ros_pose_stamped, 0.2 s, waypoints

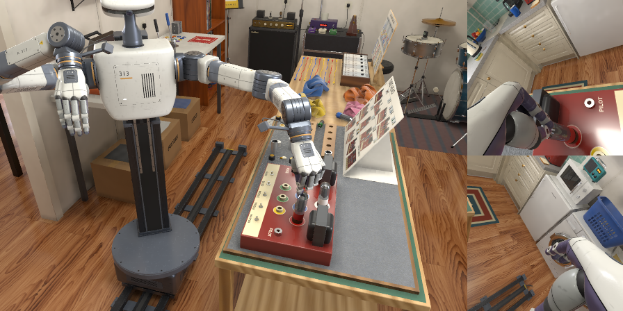R 521 -168 338, 0 0 -100, 100 0 0, 96, tips 15 -12 123, 21 106 124, 4 106 125, -13 107 122, -28 104 102. L 762 376 170, 1 0 -100, -100 0 -1, 0, tips 9 -42 123, 17 -47 124, 6 -44 66, -10 -42 59, -22 -41 53. Base. Camera 1520 -49 788, -82 25 -51, 28 96 2
right_pose: {position: {x: 0.5210, y: -0.1679, z: 0.3379}, orientation: {x: 0.707, y: 0.707, z: 0.001, w: 0.000}}
right_gripper: {position: 0.0960}
right_thumb: {thumb_x: 0.0150, thumb_y: -0.0120, thumb_z: 0.1231}
right_index: {index_x: 0.0211, index_y: 0.1056, index_z: 0.1242}
right_middle: {middle_x: 0.0040, middle_y: 0.1063, middle_z: 0.1253}
right_ring: {ring_x: -0.0125, ring_y: 0.1067, ring_z: 0.1216}
right_little: {little_x: -0.0281, little_y: 0.1044, little_z: 0.1022}
left_pose: {position: {x: 0.7621, y: 0.3763, z: 0.1703}, orientation: {x: -0.707, y: 0.707, z: -0.005, w: 0.004}}
left_gripper: {position: 0.0000}
left_thumb: {thumb_x: 0.0091, thumb_y: -0.0417, thumb_z: 0.1233}
left_index: {index_x: 0.0174, index_y: -0.0466, index_z: 0.1241}
left_middle: {middle_x: 0.0064, middle_y: -0.0440, middle_z: 0.0659}
left_ring: {ring_x: -0.0098, ring_y: -0.0418, ring_z: 0.0592}
left_little: {little_x: -0.0216, little_y: -0.0410, little_z: 0.0532}
base: {forward: 0.0000, left: 0.0000, turn_left: 0.000}

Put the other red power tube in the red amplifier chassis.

right_pose: {position: {x: 0.5199, y: -0.1690, z: 0.3373}, orientation: {x: 0.707, y: 0.707, z: 0.002, w: 0.000}}
left_pose: {position: {x: 0.7627, y: 0.3800, z: 0.1523}, orientation: {x: -0.707, y: 0.707, z: 0.000, w: 0.001}}
left_gripper: {position: 0.0003}
left_thumb: {thumb_x: 0.0154, thumb_y: -0.0492, thumb_z: 0.1219}
left_index: {index_x: 0.0179, index_y: -0.0439, index_z: 0.1226}
left_middle: {middle_x: 0.0063, middle_y: -0.0440, middle_z: 0.0658}
left_ring: {ring_x: -0.0098, ring_y: -0.0419, ring_z: 0.0589}
left_little: {little_x: -0.0214, little_y: -0.0405, little_z: 0.0540}
